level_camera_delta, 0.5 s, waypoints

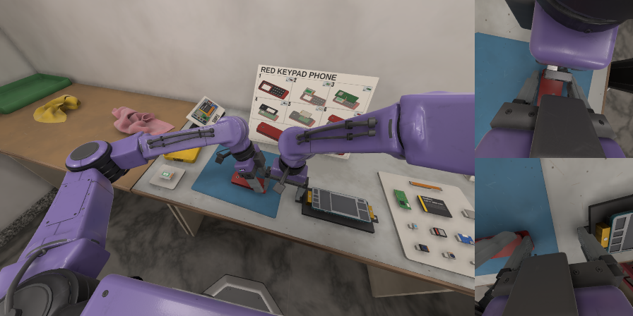R 148 484 294, 1 100 0, 94 -1 -35, 93. L 79 466 317, 45 88 -17, -35 0 -94, 58. Base. Head 11 48. Camera 505, 0 74 67, 100 0 0

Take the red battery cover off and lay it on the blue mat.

R501514499497500494501 L503509503499500501500 B500500500 E499500
